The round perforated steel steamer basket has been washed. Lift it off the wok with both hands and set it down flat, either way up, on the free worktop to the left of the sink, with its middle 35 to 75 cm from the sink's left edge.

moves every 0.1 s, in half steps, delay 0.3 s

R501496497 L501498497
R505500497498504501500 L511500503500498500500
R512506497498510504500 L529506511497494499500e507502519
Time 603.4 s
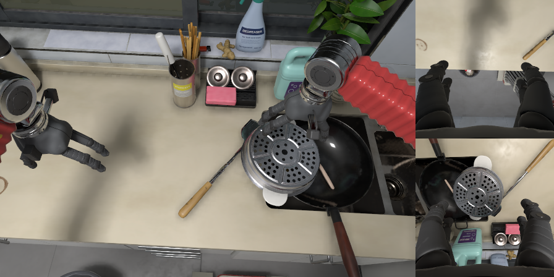C563 R552645335500600500400500505126t518426647i518574647m482574647r482426647e612600280 L424637312500600500600500495126t518574647i518426647m482426647r482574647e406602236

R524514498495518507500 L554512522496488498500e513508539
R533520497493524511500 L573520530494482497500e521504548
R538526494488530516500 L590526536494478497500e533488553
R544528493488536519500 L605530541493474495500
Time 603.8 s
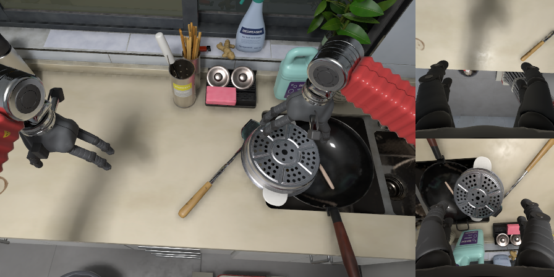C563 R554647335497600498401498512126t518426647i518574647m482574647r482426647e615601280 L430639314501600498600499499126t518574647i518426647m482426647r482574647e407602240

R551532492486542520500 L616534544493470495500
R550536494486542520500 L615536547492470493500
R549536493484544521500 L614538545492468493500e563488570
R549538493484544521500 L611540544492468493500e569490567
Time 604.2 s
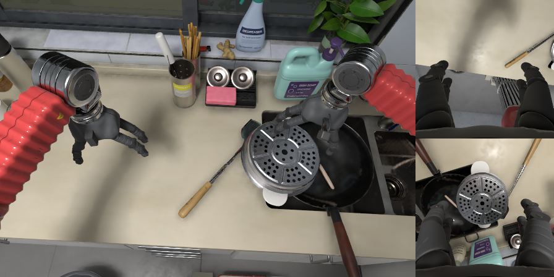C563 R563653333484598492408488537126t518426647i518574647m482574647r482426647e629607280 L451646323504600493598498517126t518574647i518426647m482426647r482574647e416599253

R549538493484546521500 L611540544492468493500
R547540494484546521500e569534472 L608540543489468493500
R544540493484548521500e571532463 L603542542489466493500
R543538491485546522500e567534464 L596540539492466493500
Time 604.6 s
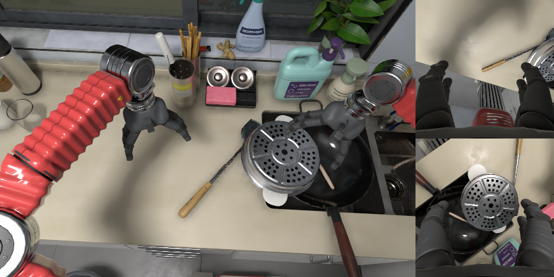C563 R573662332467594490427481566126t518426647i518574647m482574647r482426647e644615275 L474654332510599487592496539126t518574647i518426647m482426647r482574647e430597267

R542540489484546523500 L593540536492466493500
R539538491484546521500 L588538537492466493500
R537540492484546521500 L585542534492466493500
R533540493485546522500 L577540529490468494500
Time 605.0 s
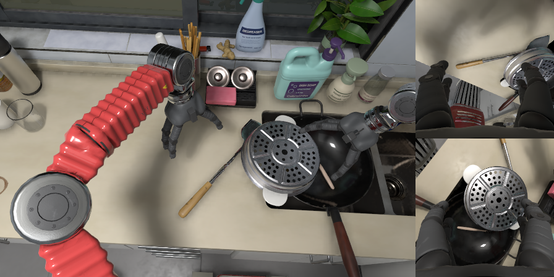C563 R581670331449586494457481588126t518426647i518574647m482574647r482426647e658622268 L495663341518597482579496561126t518574647i518426647m482426647r482574647e445601279

R533540493485546522500 L573540527490468494500
R531540494484546521500e541524455 L569540527492466493500
R528538493484546521500 L563540526492466493500
R523534491486542520500 L554536522493470495500
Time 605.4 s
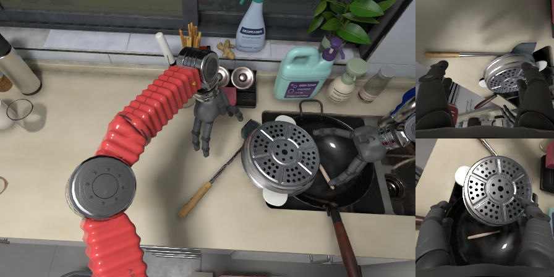C563 R588679330436577504491487599126t518426647i518574647m482574647r482426647e669630258 L513672348526594480563499578126t518574647i518426647m482426647r482574647e458608287

R521532492488538519500 L547532517493474495500
R518526494490532515500 L538526513494478497500
R511518496493524511500 L526518508495482496500
R505510497495514507500 L515510505498488497500
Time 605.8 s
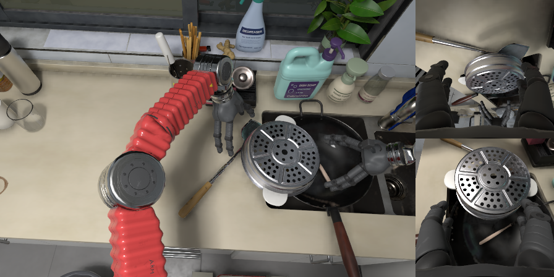C563 R593687330429568518523499597126t518426647i518574647m482574647r482426647e677634249 L525681353534592480544503590126t518574647i518426647m482426647r482574647e468616292

R502506496498508504500 L506504503499494498500
L503500501
hold
hold
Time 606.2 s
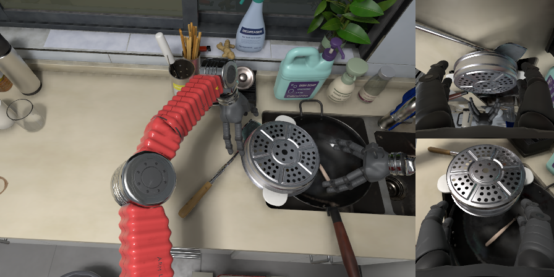C563 R595690329428565524535505594126t518426647i518574647m482574647r482426647e679637246 L529684354537591481535505593126t518574647i518426647m482426647r482574647e470619293

hold
hold
hold
R499494498 L501494497
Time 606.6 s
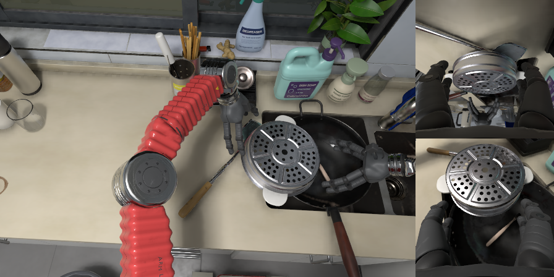C563 R595690329428565524535505593126t518426647i518574647m482574647r482426647e679637246 L529684354537591481535505593126t518574647i518426647m482426647r482574647e470619293

hold
hold
R501496497
hold
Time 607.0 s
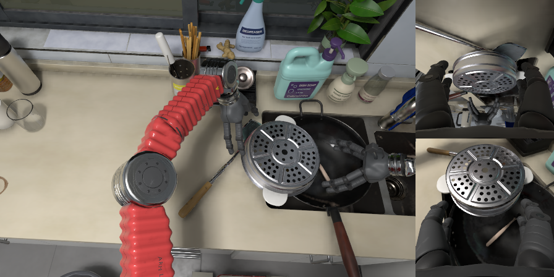C563 R595690329428565524535505593126t518426647i518574647m482574647r482426647e679636246 L529684354537591481536505593126t518574647i518426647m482426647r482574647e470619293

R499500498 L499500498
R497514499 L499512498
R496530500 L499528498
R491544501 L501544497e501516502
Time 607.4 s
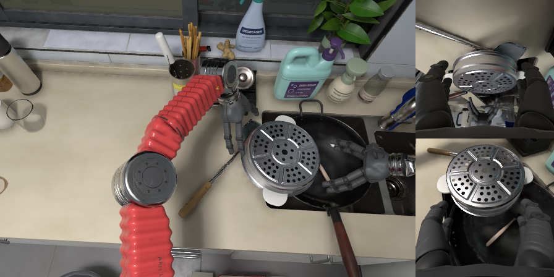C563 R595690329428565524535505593126t518426647i518574647m482574647r482426647e679637246 L529684354537591481535505593126t518574647i518426647m482426647r482574647e470619293

R485552502e490518515 L504552495
R481546504e488514519 L510546494
R481534507e486512520 L514534492501500502500
R481520504 L513522490
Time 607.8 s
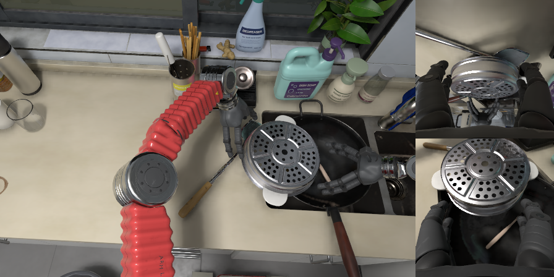C563 R593699330428565524535505594126t518426647i518574647m482574647r482426647e678640248 L529693354537591481536505593126t518574647i518426647m482426647r482574647e471622293

R486506504 L512508493
hold
R497498499
hold
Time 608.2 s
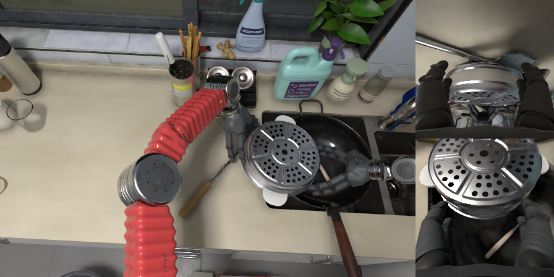C563 R589704331428565524535505594126t518426647i518574647m482574647r482426647e675642251 L532698353537591481535505593126t518574647i518426647m482426647r482574647e472624294

hold
R497498499t500502500m500498500r500502500 L502500496t500498500i500502500m500502500r500498500
R496500500t500505500m500495500r500505500 L505500497t500495500i500505500m500505500r500495500
R494500501 L507500496t500495500i500505500m500505500r500497500
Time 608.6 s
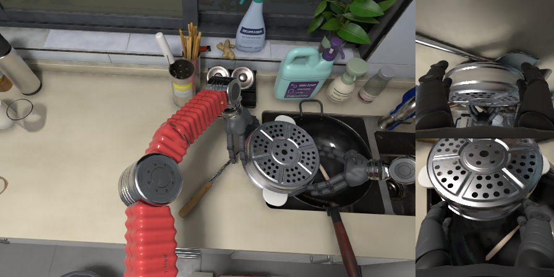C563 R589704331428565524535505593126t518426647i518574646m482574647r482426647e675642252 L532699353537591481535505593126t518574647i518426647m482426647r482574647e472624294

R492498502t500500501m500496500r500504500 L509500495t500496500i500505500m500500501r500500501
R490496503t500507502i500488504m500492502r500508502 L510500494t500497500i500504500m500500501r500500501
R489496504t500508503m500492503r500508503 L512498493t500498501i500505501m500509502r500490503
R488496503 L512498493t500496502i500508503m500515504r500485504
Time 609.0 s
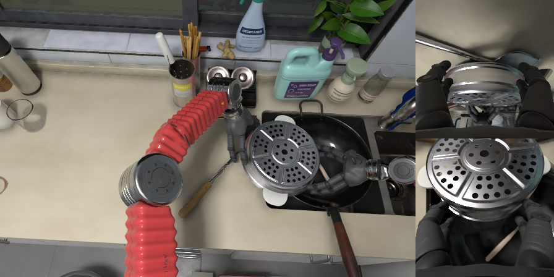C563 R588705332428565524535505593126t518426646i518576646m482568647r482432647e675642252 L533699353536591482535505593119t518568647i518433647m482426646r482575646e472624294

R485496502t501509503 L514498492i500507502
R485496502m500498500r500502500 Lm500514504
R483494503 L517498493
R485490502 L517496493
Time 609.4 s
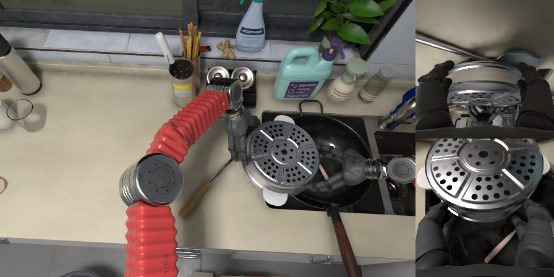C563 R588705332428565524535505593126t517426646i518575646m482561650r482439650e674642253 L533699352536591482535505594109t518564648i518439649m482426645r482575645e472624294

R485486502 L516490491
R485472502502500499500 L516478491500500496500
R484456500502500496500 L515468489500500493500
R477438500504500491500 L507460489500502488500
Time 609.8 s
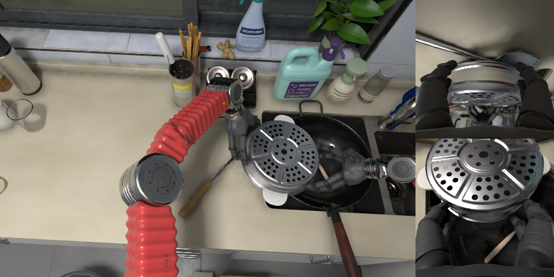C563 R587704332428565524536505593126t517427646i518575646m482560649r482440649e674642253 L533699353536591482535505594106t518563649i518441649m482426645r482575645e472624294

R469430499504500486500e487440517 L500458488501502486500
R469434499503500489500 L498460489502500487500
R474452499502498492500 L505468488499500491500
R481474499 L513478490
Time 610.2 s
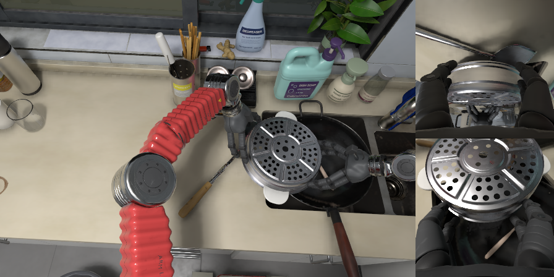C563 R586695332432569525536502593126t516427646i518576646m482560649r482440649e674634253 L532692352542589483535501594106t518563649i518441649m482426645r482575645e467621293

L516490491
hold
hold
hold
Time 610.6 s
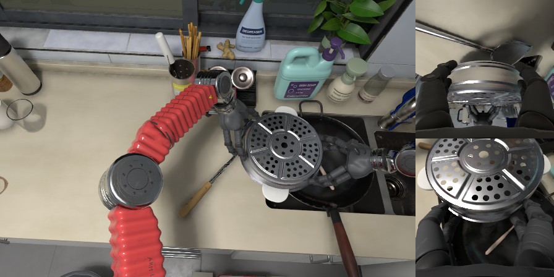C563 R584689332434571525536501593126t516427646i518576646m482560649r482440649e673630254 L530688352545588483535500594106t518563649i518441649m482426645r482575645e464620292

R474492499 L505496488
R459490496 L490494487
R440490493 L472492484
R428490491 L458492480
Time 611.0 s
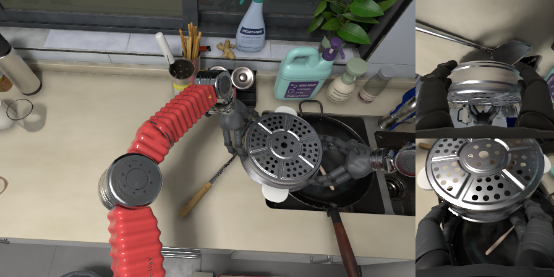C563 R584689331434571525536501593126t516427646i518576646m482560649r482440649e673630254 L529688352545588483535500594106t518563649i518441649m482426645r482575645e463620292

R413490490e460472542 L445492477
R401488485e451464547 L432490475
R391486484e441462553 L422490473
R383488482e429462557 L414492471e437488467
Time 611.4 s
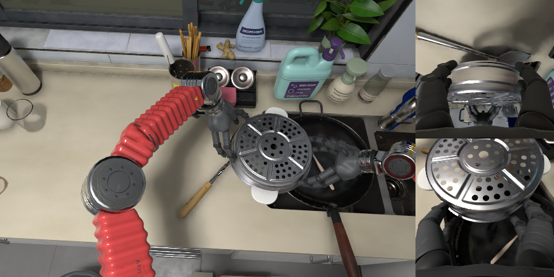C563 R573689329434571524535501593126t516427646i518576646m482560649r482440649e669627259 L518687350545588484535500594106t518563649i518441649m482426645r482575645e453618288

R379490482e420460558 L410494472499500498500
R382488483503498501500e409454555 L412492472
R379490482e401452553 L410494472
R380492484500498500500e398458548 L410496472497500499500e439522463
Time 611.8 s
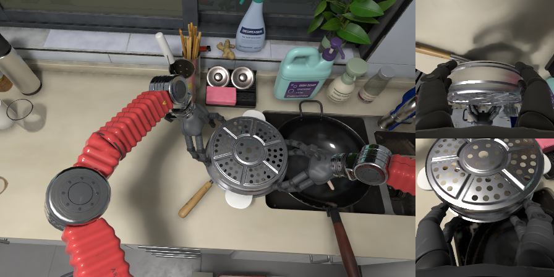C563 R552687326434571524535500594126t516427646i518576646m482560649r482440649e657620269 L498687346545588484534499594106t518563649i518441649m482426645r482576645e439616282

R381490486e392458542 L411492473
R383492482501498502500e391466535 L413498470497500499500
R383490485503498501500e388472530 L412498472
R383492485503498501500e387476524 L412498472499500498500
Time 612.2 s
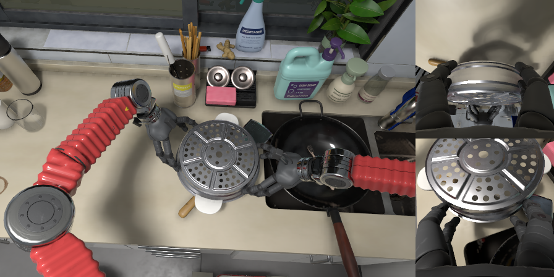C563 R531687322434572523534501594126t516427646i518576646m482560649r482440649e638612278 L476686342546587484533500594106t518563649i518441649m482426645r482576645e426619273

R382494483e387484520 L411498473
R379496482501498502500e386492515 L410500472499500498500
R380498484e387504512 L411502473
R381500486501498502500e389512509 L411506473497500499500
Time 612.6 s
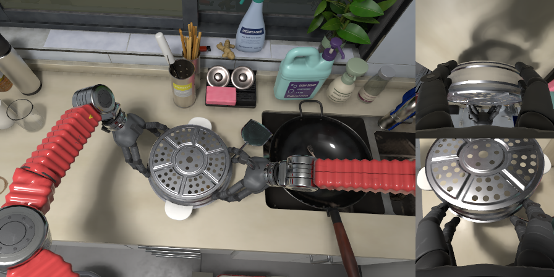C563 R509687319434572523533500594126t516427646i518576646m482560649r482440649e618607282 L454686337547587485532499595106t518563649i518441649m482426645r482576645e417621266

R380502484e389518504 L409508474498500501500
R383506482501498502500e395520498 L413512474
R390512483 L421518476m500514504
R404518486 L435524480499502498500
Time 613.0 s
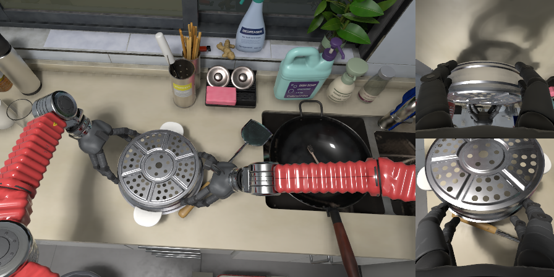C563 R488689315434572521531501595126t516427646i518576646m482560649r482440649e598608284 L433688333547587485531500595106t518563649i518441649m482426645r482576645e412624261

R422528490e432546498 L453532483
R440534493 L471536489
R461530497e472562507 L492536493
R474526499e492562509 L506532494
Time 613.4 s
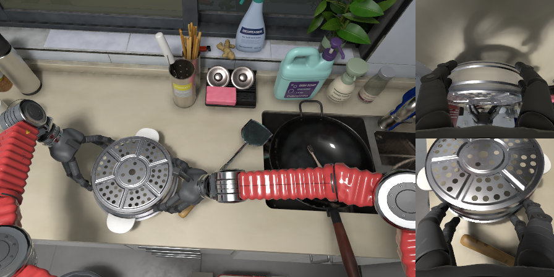C563 R471694312434572521531501595126t516427646i518576646m482560649r482440649e582615284 L416694329547587486530500595106t518563649i518441649m482427645r482576645e412628260

R484518500e494542506 L514524496
R486512499 L516516495e497514499
R486508499 L516512495e498510497
R484508500 L517510497e499508498
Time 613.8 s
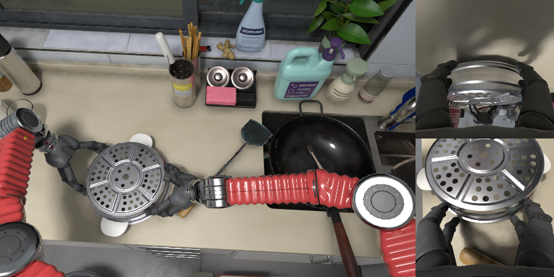C563 R468701312434572521531501595126t515427646i518576646m482560649r482440649e581625286 L412701329547587485530500595106t518563649i518441649m482427645r482577644e412632262

hold
R487500501 L518500499
hold
hold
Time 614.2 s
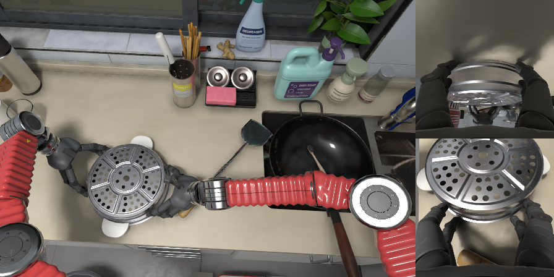C563 R468703312433571521530501595126t516426646i518576646m482560649r482440649e580626286 L412703329547587485530500595106t518563649i518441649m482426645r482576644e412634262

R496498498t502508503i500490504 L504496502500502500500
R506498494503500501500t501503501i500496502 L492492507501502502500t500502500i500497500m500511504r500486505
R514492492t500499500i500501500 L487486505t500506499i500491499m500505503r500493503
R522482490t499498499m500501500r500499500 L487480501t500509498i500486498m500498501r500501501
R530462487t499497499i500502499m500504500r500496500 L487464498t500508498i500488498m500494499r500505499
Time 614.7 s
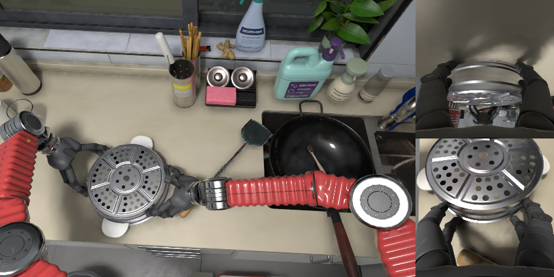C563 R468703311433571521530501595126t517427646i518575646m482560649r482440649e581626286 L412703329547587485530500595106t518563649i518441649m482427646r482575645e413635263

R536444486t501497500i500500499m500510499r500490499e537452500 L486444492
R537426488t502499500i500499500m500511498r500489498 L490422478
R536412486t502501501m500509498r500491498 L495412464
R533412485e544440488 L502412455
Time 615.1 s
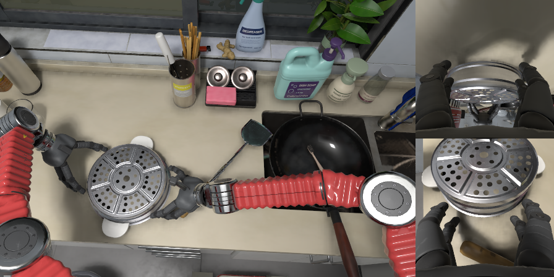C563 R473698310433571522531500595126t516425646i518576646m482562649r482438649e588620286 L409697330546587485531500595126t518573647i518427647m482427647r482573647e414632264

R530426487i500499501m500503499r500497499e537450488 L503426454
R523442491e531462489 L503442461
R517460493e524478493 L504460470
R510478497e511488496 L503478482
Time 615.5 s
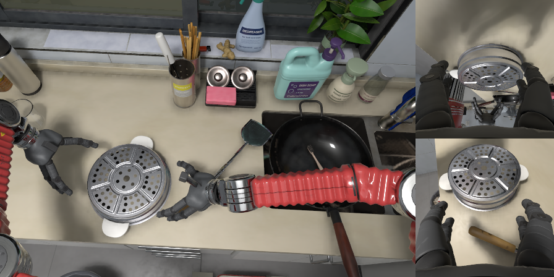C563 R480681307433571522531500595126t518425646i518575646m482573647r482427647e596608284 L408681323546588486531500595126t518574647i518426647m482426647r482574647e406625252

R503492498 L500492493
hold
hold
hold
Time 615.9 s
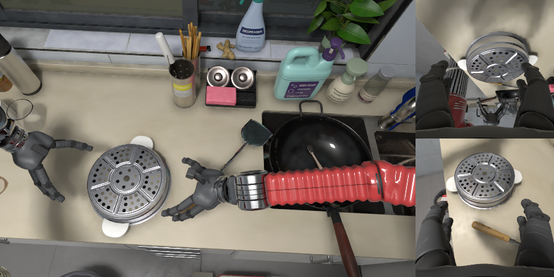C563 R483675306433571522531500595126t518425647i518574647m482573647r482426647e600605283 L409674318546588485531500595126t518574647i518426647m482426647r482574647e404624247

hold
hold
hold
hold
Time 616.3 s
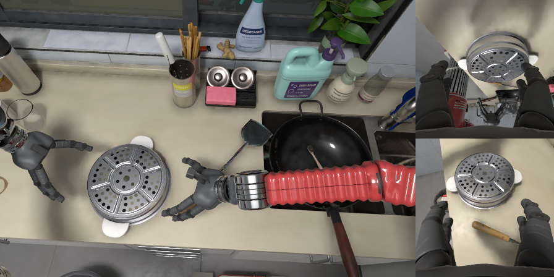C563 R483675306433571522531500595126t518425647i518574647m482573647r482426647e599605283 L409674318546588485531500595126t518574647i518426647m482426647r482574647e404624248

hold
hold
hold
hold
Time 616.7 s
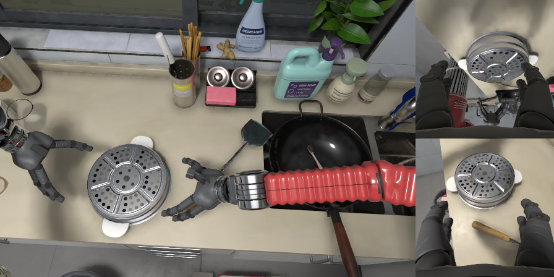C563 R483675306433571522531500595126t518425647i518574647m482573647r482426647e599605283 L409674318546588485531500595126t518574647i518426647m482426647r482574647e404624248

hold
hold
hold
hold
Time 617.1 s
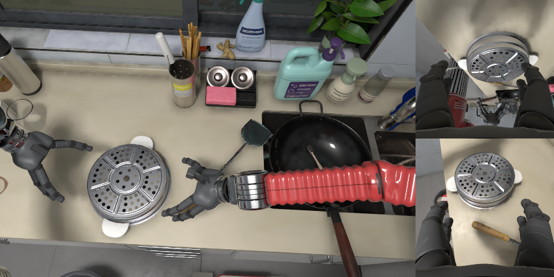C563 R483675306433571522531500595126t518425647i518574647m482573647r482426647e599605283 L409674318546588485531500595126t518574647i518426647m482426647r482574647e404624248

done
